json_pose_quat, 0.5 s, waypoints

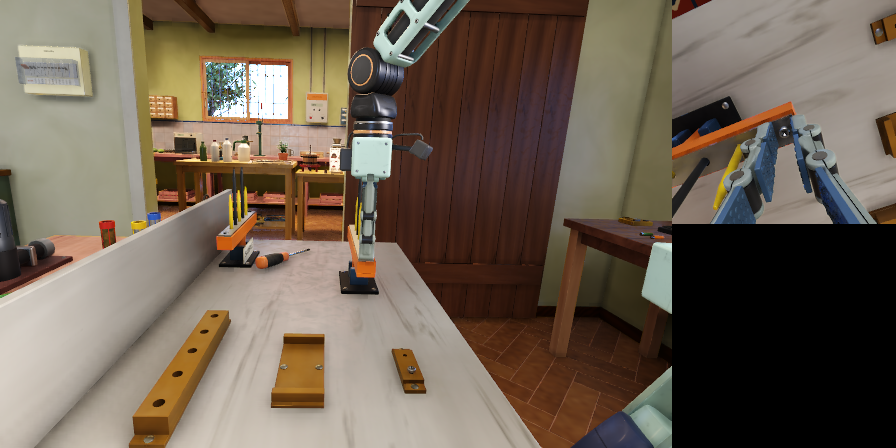R 488 -178 120, 0 0 -100, -6 100 0, 16. Base. Camera 457 424 293, 14 -97 -22, -99 -15 3
{"arm": {"position": [0.488, -0.178, 0.120], "rotation": [0.000, 0.028, -1.000, -0.002], "gripper": 0.016}, "base": [0.000, 0.000, 0.000]}

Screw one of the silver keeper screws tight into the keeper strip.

{"arm": {"position": [0.488, -0.179, 0.120], "rotation": [0.000, 0.549, -0.836, -0.002]}}
